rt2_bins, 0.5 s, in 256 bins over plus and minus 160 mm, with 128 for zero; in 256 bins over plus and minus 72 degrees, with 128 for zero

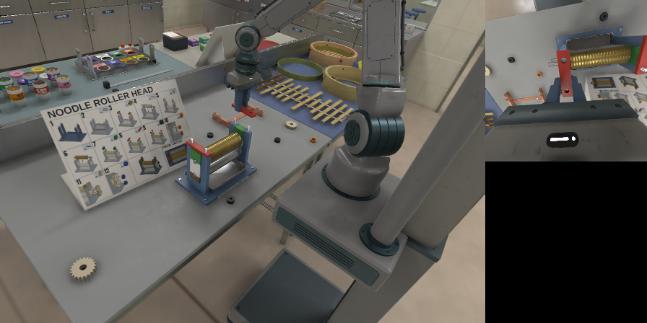R 467 15 245, -1 -1 -100, 7 100 -1, 21. Base. Camera -50 713 717, 44 -64 -63, -76 -64 12

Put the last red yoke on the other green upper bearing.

0 130 128 105 128 128 132 254 128 128 128
